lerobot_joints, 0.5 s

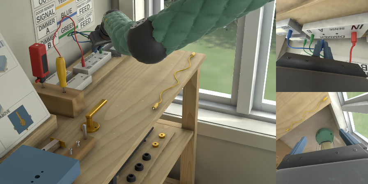R joints 127 19 -143 120 109 -42 76, 638 -68 340, 0 0 -100, 0 -100 0, 110. L joints 52 35 -71 76 35 -41 39, 997 213 85, 67 -16 -72, 24 97 0, 12. Torso joints 881. Camera -252 1356 795, 59 -65 -48, -75 -66 -2
{"right_j1.pos": 126.7, "right_j2.pos": 18.6, "right_j3.pos": -143.4, "right_j4.pos": 120.0, "right_j5.pos": 108.9, "right_j6.pos": -41.9, "right_j7.pos": 76.2, "right_grip.pos": 100, "left_j1.pos": 52.2, "left_j2.pos": 34.8, "left_j3.pos": -70.6, "left_j4.pos": 75.7, "left_j5.pos": 34.5, "left_j6.pos": -40.6, "left_j7.pos": 38.8, "left_grip.pos": 11, "t1.pos": 881.5}

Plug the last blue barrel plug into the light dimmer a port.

{"right_j1.pos": 126.7, "right_j2.pos": 18.6, "right_j3.pos": -143.4, "right_j4.pos": 120.0, "right_j5.pos": 108.9, "right_j6.pos": -41.9, "right_j7.pos": 76.2, "right_grip.pos": 100, "left_j1.pos": 51.5, "left_j2.pos": 34.3, "left_j3.pos": -70.1, "left_j4.pos": 74.9, "left_j5.pos": 32.7, "left_j6.pos": -39.3, "left_j7.pos": 39.8, "left_grip.pos": 0, "t1.pos": 881.5}
